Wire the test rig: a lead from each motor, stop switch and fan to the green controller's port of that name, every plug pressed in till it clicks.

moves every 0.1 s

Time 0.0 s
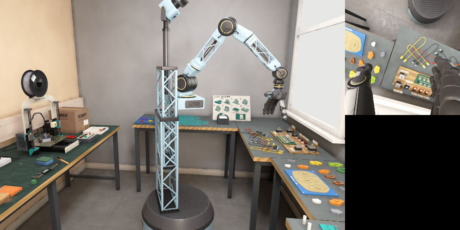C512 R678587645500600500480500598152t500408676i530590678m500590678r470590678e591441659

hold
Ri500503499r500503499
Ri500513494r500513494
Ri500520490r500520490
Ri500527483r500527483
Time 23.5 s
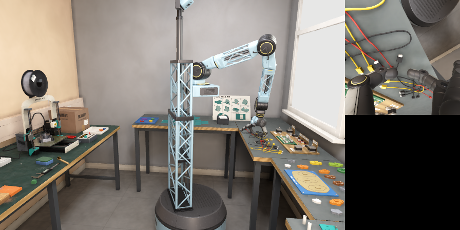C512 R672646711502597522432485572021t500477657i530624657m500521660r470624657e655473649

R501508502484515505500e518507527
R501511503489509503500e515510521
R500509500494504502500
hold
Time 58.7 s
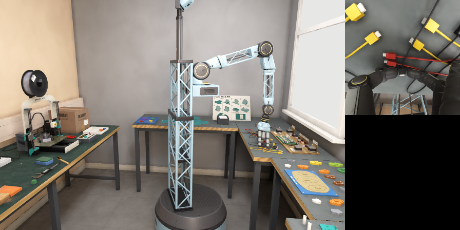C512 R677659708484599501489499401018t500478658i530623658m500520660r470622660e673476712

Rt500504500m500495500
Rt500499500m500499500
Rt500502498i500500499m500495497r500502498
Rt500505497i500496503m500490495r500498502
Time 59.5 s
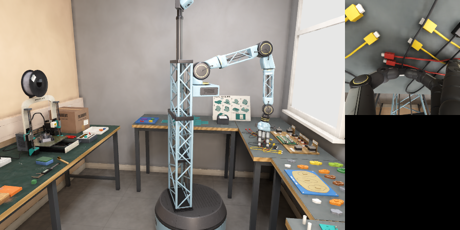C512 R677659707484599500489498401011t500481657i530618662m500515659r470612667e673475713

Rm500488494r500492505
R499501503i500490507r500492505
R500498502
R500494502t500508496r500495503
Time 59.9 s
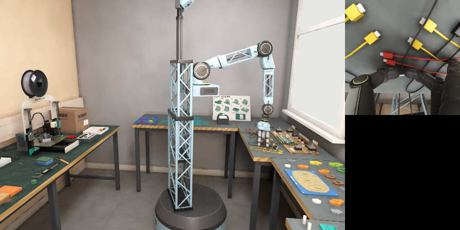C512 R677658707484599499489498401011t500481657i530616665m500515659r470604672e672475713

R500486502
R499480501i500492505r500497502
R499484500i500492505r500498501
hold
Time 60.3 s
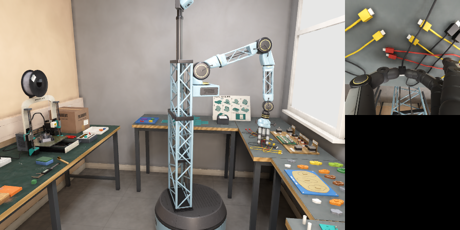C512 R677652708484599501489499401011t500481657i530605671m500515659r470601674e670469712

Ri500495503
hold
Rr500499500
R500498498
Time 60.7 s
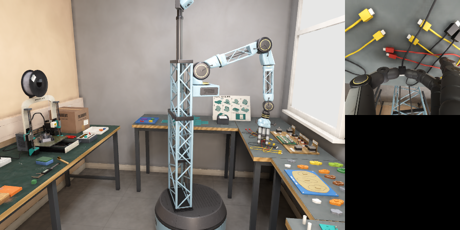C512 R677652708484599501489500401011t500481657i530601674m500515659r470599675e670469711

R498488490500499500500r500498501
R496477480500497500500r500497501
R494471468499493500500
R493473459498490500500e487475481
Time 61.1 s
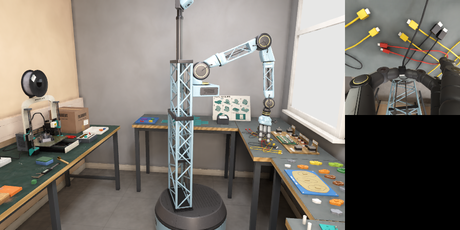C512 R676644700484599500494499400011t500481657i530601674m500515659r470596676e667461707

R493480453497489500500e489482478
R494487449497488500500e492490478
R494494447497486501500
R494499447497486501500
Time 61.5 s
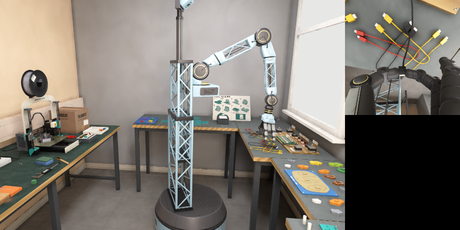C512 R673637678485599494513496401011t500481657i530601674m500515659r470596676e663455697

R495502447497486501500
R495505447497486501500
R497512449496487501500
R499520452496488501500
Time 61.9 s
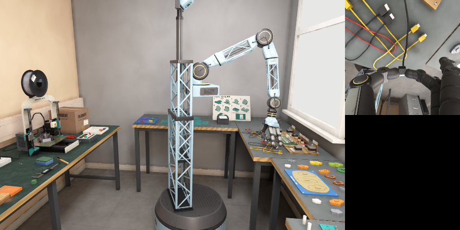C512 R672640655486598487533492406011t500481657i530601674m500515659r470596676e663459686

R500529458497489501500
R502536464498491501500
R502537477498494501500
R501532489t500506497m500491496r500499500
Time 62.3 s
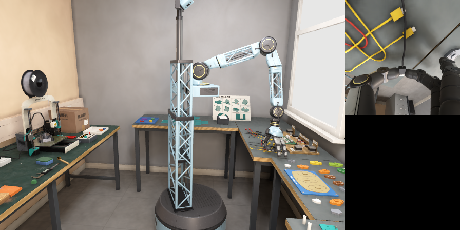C512 R672654640486597483546491411011t500481657i530601674m500515659r470596676e668474679

R501518498t500502499m500497499
R500506500499500499500t500499500m500500499r500501500
Rm500500499r500501500
Rt500499500m500500499
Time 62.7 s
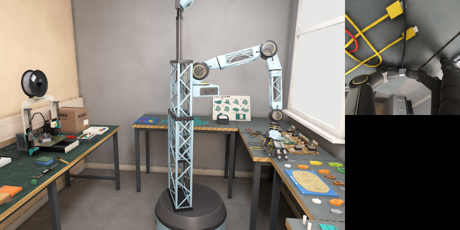C512 R672659639487597480546488412014t500480658i530602673m500517660r470596676e670479681

Rt500499500m500501500
Rt500497500m500503500
Rt500495500m500504500
hold
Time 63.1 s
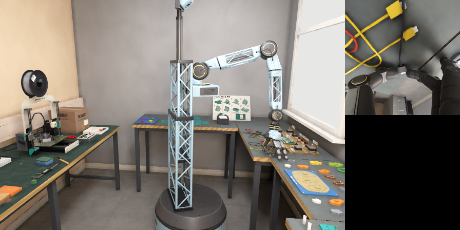C512 R672659639487597480546488412019t500477658i530602673m500520660r470596676e670479681

Rt500498500i500498501
Ri500497502
hold
R500500500
R500496500i500497502
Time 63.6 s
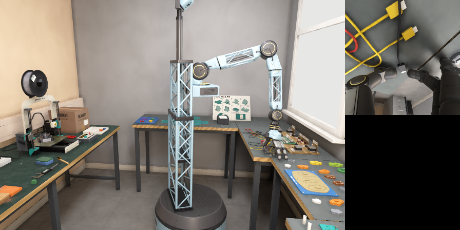C512 R672658639487597480546488412023t500475658i530601674m500521660r470596676e670479681

R500491500
R500483501i500499500
R499477501i500507495r500511494
R500476501i500513492m500501500r500517491
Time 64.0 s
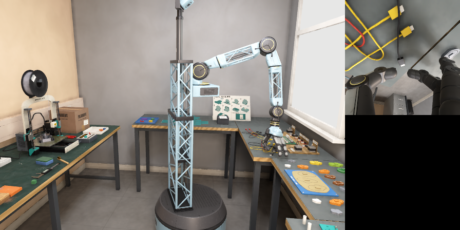C512 R672651639487597481546489412023t500475658i530603673m500521660r470601673e668473680

R500480500i500515491r500519488
R500488500i500513491r500515489
Rr500511491
Ri500505496r500508493
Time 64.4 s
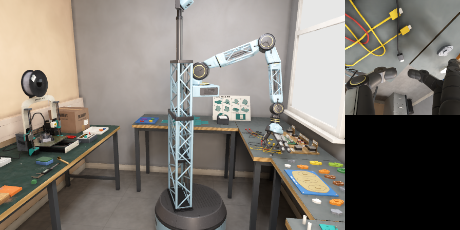C512 R672646639486597481546489412024t500475658i530618663m500522660r470620660e665467680

Ri500505496r500505496
R500500500500498500500t500502500i500506494m500499500r500503497
R501498501501492501500t500501500r500502499
R501496501502484502500t500503499i500502498m500495498r500498502
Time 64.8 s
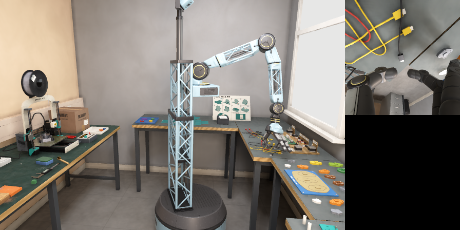C512 R673646640487597481553491416022t500476657i530620661m500521660r470625656e665467680

R502495502503475503500t500502500i500505496m500498500r500500501
R502495502504469504500t500502499i500504496m500497499
R502495502503467504500t500500501i500505495m500500501r500502498
R501495502503466505500t500501500i500504497m500499500r500501499
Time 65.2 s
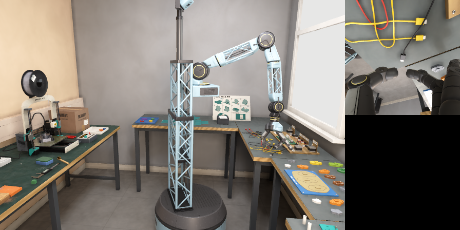C512 R673644640490598481586498448018t500477657i530620661m500519659r470624658e663464678

R502495503503465506500t500503499i500502499m500494498r500495504e494493491
R502495501503466506500t500501500i500505496m500501501r500501499
R502496501502466506500
R501496502502466507500i500502498
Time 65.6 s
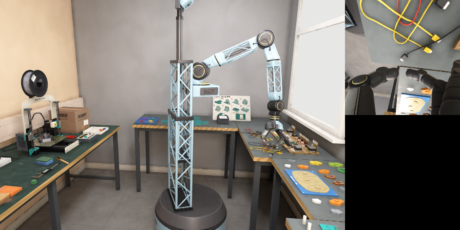C512 R674642641492598480600508499017t500479657i530624657m500519660r470624657e661462675

R502495503502466508500
R501495501502467508500
R502496502502467509500
R502497503502467510500
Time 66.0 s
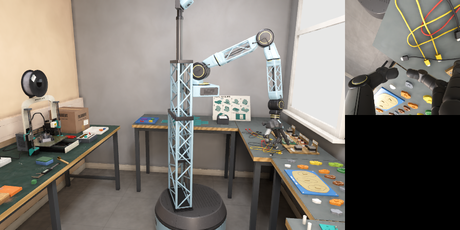C512 R675640642490597478586520548017t500479658i530625657m500519660r470625657e659460672

R503497503502467511500
R503497502502468511500
R503498503502468512500
R503499504503468514500
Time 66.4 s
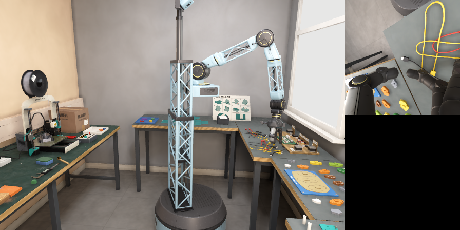C512 R676639643484595474548530582017t500479658i530625657m500520660r470625657e657460665

R504501504503469515500e496511479
R504503503503470516500
R503505503504470518500
R504505504505471519500
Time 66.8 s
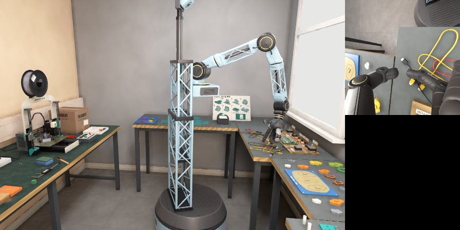C512 R678640645473592470498531595018t500479658i530625657m500520660r470625657e656466658

R503506503505472520500
R503507502505474522500
R503508503506475524500
R503509502507477525500
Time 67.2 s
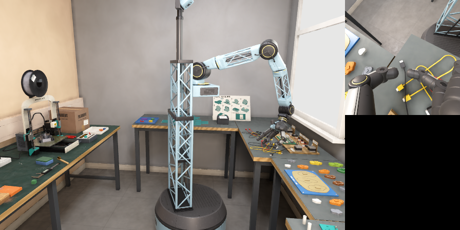C512 R679643645457583464454514588018t500479658i530625657m500520660r470625657e660478656

R502511502507480526500
R502513501506483526500e515548507
R502516501503489519500e513545508
R500518500501494511500
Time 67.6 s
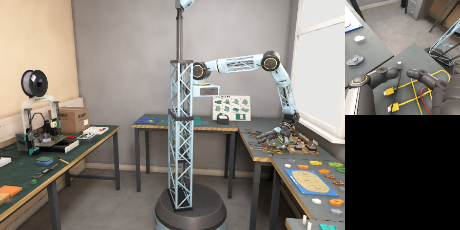C512 R679648646440569459436490576018t500479658i530625657m500520660r470625657e666497658

R499512500500498505500
hold
hold
hold
hold
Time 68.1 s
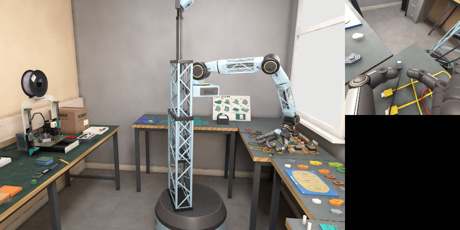C512 R679650646439567458435488575018t500479658i530625657m500520660r470625657e667502659

R497509495500499500500
R494518491
R494521491
R496517495
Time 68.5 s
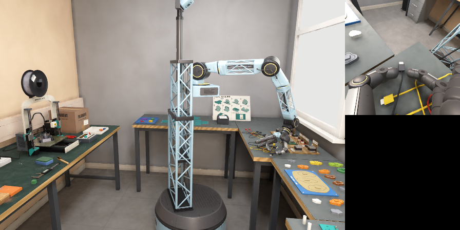C512 R677656643439567458435488575018t500479658i530625657m500520660r470625657e667507658

R498509498
hold
Rt500499501
Rr500499501
hold
R499501501t500498502
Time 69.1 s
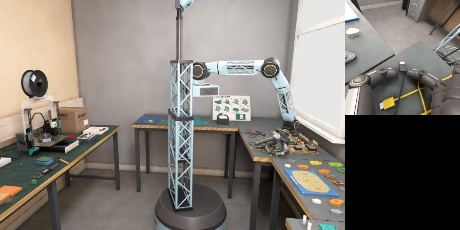C512 R677658642439567458435488575017t500479657i530625657m500520660r470625656e667508658

R499500501t500500502m500498500
Rt500504501m500495500
Rm500495500
Rt500505500m500495500
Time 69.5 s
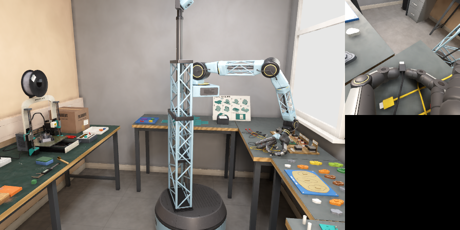C512 R677658642439567458435488575010t500482658i530625657m500515660r470625657e667508658

Rt500504500m500495500
Rt500501499i500499501m500494497r500499501
Rt500508494i500495505m500483489r500494505
Rt500515490i500493506m500474482r500493506
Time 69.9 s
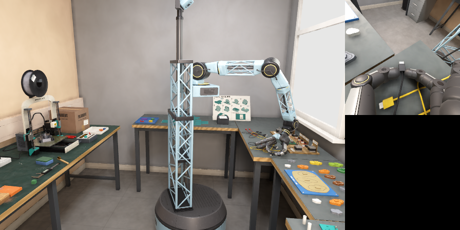C512 R676658642439567458435487575009t500482658i530622659m500515661r470624658e667508658

Rt500517488i500492506m500472479r500493506
Rt500519488i500491507m500470479r500492506
Ri500494504r500492506
R500497499i500497502
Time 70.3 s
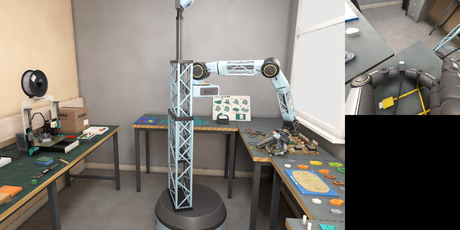C512 R676658643439567458435487575009t500482658i530608671m500515661r470621660e667508658

R500493499r500492506
R500488500i500502499r500492506
R499484501t500518489m500472481r500492505
R500488500t500515491i500500499m500476485r500492505
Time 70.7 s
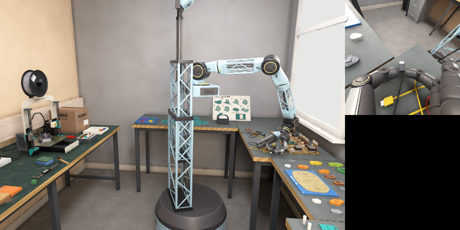C512 R676653642439567458435488575009t500482659i530607671m500514661r470611667e667504658

Rt500512493i500497501m500481489r500492505
R500500500500500500500t500510494i500497502m500484491r500492505
Ri500494503r500492505
R500496501500500499500i500496502r500491504e498497496
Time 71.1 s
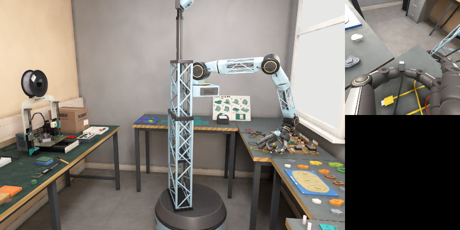C512 R676652642439567458435488575009t500482659i530601674m500514661r470601673e667503658

R501483502502501496500i500499500r500492504
R504468504505503492500i500498501
R510459509508506486500t500511494m500482490
R514458513511508481500
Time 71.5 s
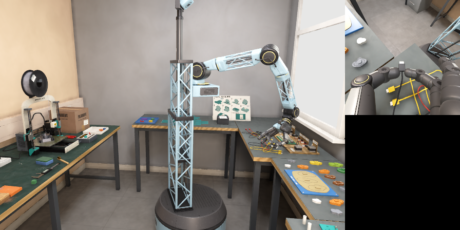C512 R680639646449579467437492577009t500482659i530599675m500514661r470595676e661487652

R520463519513510478500t500513493m500480488e462445469
R527471526515513475500t500515491m500477485
R532480530516514473500t500516490m500475483
R535487533516515472500t500518488m500472480
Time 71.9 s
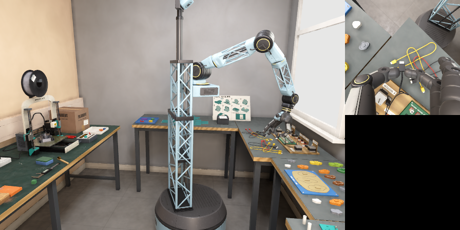C512 R692628657478597492450496586009t500482659i530599675m500514661r470594676e646467641

R534493533515515473500t500520487m500470478
R533498532513515475500e485490489
R531500530511514477500e494493498
R523500523508510483500
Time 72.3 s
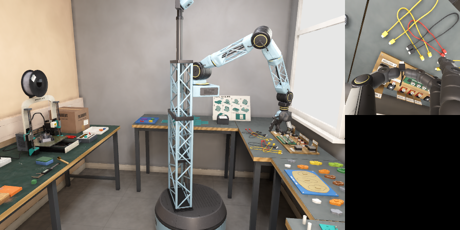C512 R706627671512599510467494594009t500482659i530599675m500514661r470594676e641461638

R516499517505507488500
R513500513504506490500
R512500513504505491500
R511501513503505492500
